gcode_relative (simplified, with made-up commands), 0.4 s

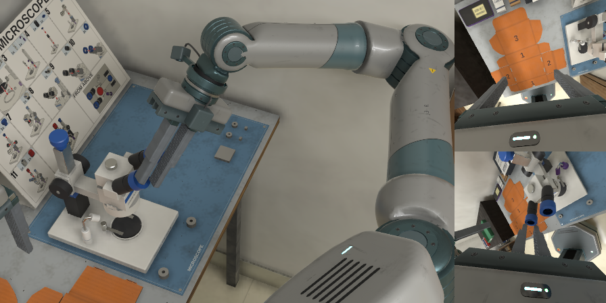R 523 -259 1065, 19 63 -76, -50 -60 -62, 18. L 589 32 1092, 0 0 -100, 0 -100 0, 128. Base. Camera 31 258 1969, 35 -54 -77, -84 -55 0

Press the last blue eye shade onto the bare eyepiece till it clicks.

T1 G91 G1 X7.5 Y4.0 Z-10.3
